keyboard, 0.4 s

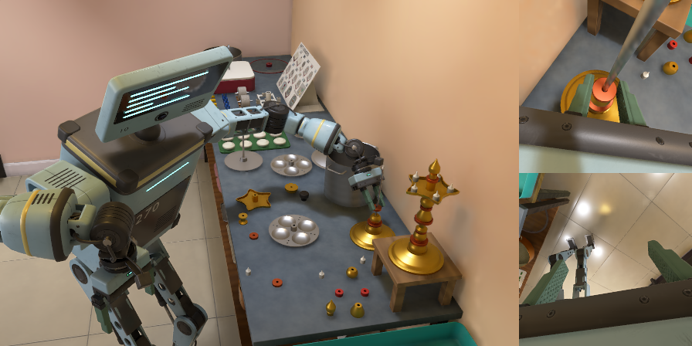R -266 786 725, 0 100 0, -54 0 -84, 110. L 403 1031 1409, 34 69 -64, -89 1 -46, 32. Base. Camera 1169, 0 54 84, 100 0 0

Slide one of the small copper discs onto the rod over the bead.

L> f26 x32
